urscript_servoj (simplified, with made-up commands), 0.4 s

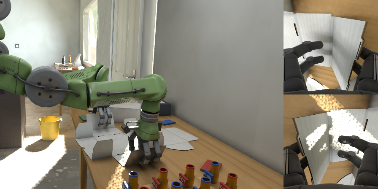R joints 0 1 55 39 150 118 45, 545 -155 17, -2 17 -98, -11 98 17, 30, tips 18 -23 131, 18 23 131, -18 23 131, -18 -23 131. L joints 10 -2 37 70 142 133 40, 506 226 18, 2 -18 -98, -10 98 -18, 31, tips 18 24 131, 18 -23 131, -18 -23 131, -18 23 131. Torso joints 762. Base. Camera 213 -852 372, 41 90 -17, 91 -40 6
right: servoj([0.0025, 0.0100, 0.9674, 0.6789, 2.6203, 2.0622, 0.7776])
right: rq_move(194)
right: set_thumb([0.018, -0.023, 0.131])
right: set_index([0.018, 0.023, 0.131])
right: set_middle([-0.018, 0.023, 0.131])
right: set_ring([-0.018, -0.023, 0.131])
left: servoj([0.1728, -0.0278, 0.6391, 1.2196, 2.4723, 2.3227, 0.6947])
left: rq_move(193)
left: set_thumb([0.018, 0.024, 0.131])
left: set_index([0.018, -0.023, 0.131])
left: set_middle([-0.018, -0.023, 0.131])
left: set_ring([-0.018, 0.023, 0.131])
set_torso([0.762])
set_base([0.000, 0.000, 0.0000])

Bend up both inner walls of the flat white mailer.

right: servoj([-0.0051, 0.0139, 0.9446, 0.6829, 2.6355, 2.0362, 0.7969])
right: rq_move(195)
right: set_index([0.018, 0.023, 0.130])
right: set_middle([-0.018, 0.023, 0.130])
left: servoj([0.1665, -0.0190, 0.6145, 1.2171, 2.4922, 2.2888, 0.7203])
left: rq_move(194)
left: set_thumb([0.018, 0.023, 0.131])
set_base([0.000, 0.000, -0.0003])
